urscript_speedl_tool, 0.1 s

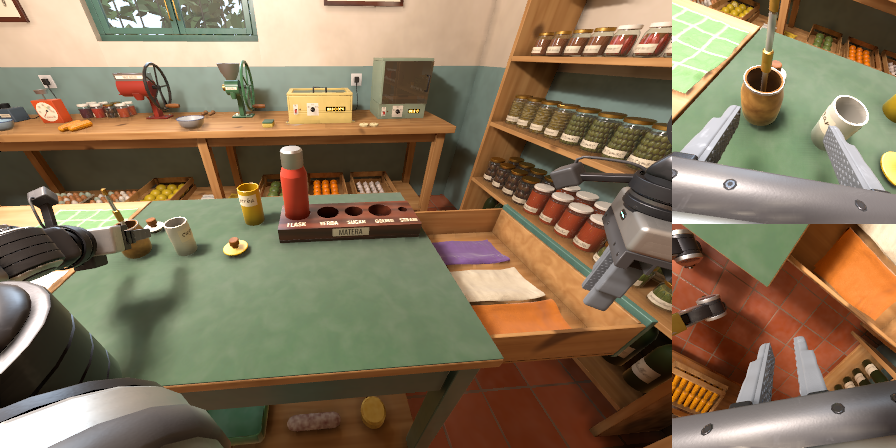R 335 251 214, 2 100 -1, 59 0 80, 22. L -462 323 422, -23 50 84, 96 0 26, 86. Base. Head 35 34. Camera 1232, 0 57 82, 100 0 0

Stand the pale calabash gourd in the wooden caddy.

speedl(in_tool([0.000, 0.000, 0.000, 0.00, 0.00, 0.00]), a=5) # right
rq_move(204) # right
speedl(in_tool([0.002, -0.089, 0.046, 0.05, 0.00, -0.01]), a=5) # left
rq_move(56) # left
set_base([0.000, 0.000, 0.00])
set_head([0.00, 0.00])
